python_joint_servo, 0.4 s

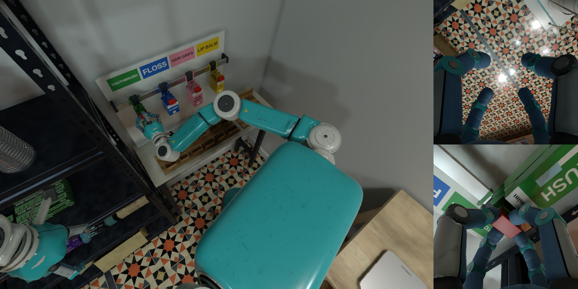R joints 94 9 -107 70 12 -88 32, 648 -22 301, 97 -23 2, 23 97 1, 22, tips 0 -17 121, 13 0 119, 0 19 121, -11 0 119. L joints 111 95 -65 113 -51 116 -37, 289 359 517, 1 0 -100, 0 -100 0, 48, tips 0 31 123, 30 0 124, 0 -30 124, -30 0 124. Torso joints 571. Base. Camera 61 186 976, 33 -39 -86, -75 -67 1
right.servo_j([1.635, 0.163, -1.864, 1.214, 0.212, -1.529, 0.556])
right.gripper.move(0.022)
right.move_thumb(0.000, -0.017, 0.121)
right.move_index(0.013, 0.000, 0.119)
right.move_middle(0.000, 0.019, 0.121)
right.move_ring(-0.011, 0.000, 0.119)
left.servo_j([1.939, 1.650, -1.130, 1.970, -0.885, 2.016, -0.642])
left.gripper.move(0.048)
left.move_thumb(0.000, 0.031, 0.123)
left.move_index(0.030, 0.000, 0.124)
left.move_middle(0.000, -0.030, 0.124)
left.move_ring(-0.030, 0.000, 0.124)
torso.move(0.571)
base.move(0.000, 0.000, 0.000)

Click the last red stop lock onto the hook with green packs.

right.servo_j([1.649, 0.172, -1.869, 1.256, 0.220, -1.565, 0.567])
right.gripper.move(0.007)
right.move_thumb(0.000, 0.017, 0.093)
right.move_index(-0.025, 0.000, 0.079)
right.move_middle(0.000, -0.026, 0.078)
right.move_ring(0.027, 0.000, 0.078)
left.servo_j([1.940, 1.651, -1.129, 1.971, -0.884, 2.017, -0.642])
left.move_index(0.031, 0.000, 0.124)
left.move_middle(0.000, -0.031, 0.124)
left.move_ring(-0.031, 0.000, 0.124)
